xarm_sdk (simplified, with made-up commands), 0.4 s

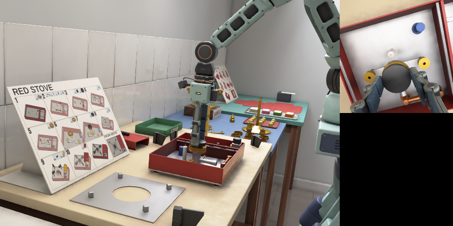R 461 203 930, 0 0 -100, 2 -100 0, 53. Base. Camera 110 1331 1236, 37 -91 -19, -92 -39 8
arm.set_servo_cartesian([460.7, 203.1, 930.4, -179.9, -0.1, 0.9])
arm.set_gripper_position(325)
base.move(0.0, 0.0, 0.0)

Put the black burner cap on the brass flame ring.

arm.set_servo_cartesian([460.6, 202.8, 924.0, -179.9, -0.1, 0.8])
arm.set_gripper_position(261)
base.move(0.0, 0.1, 0.0)
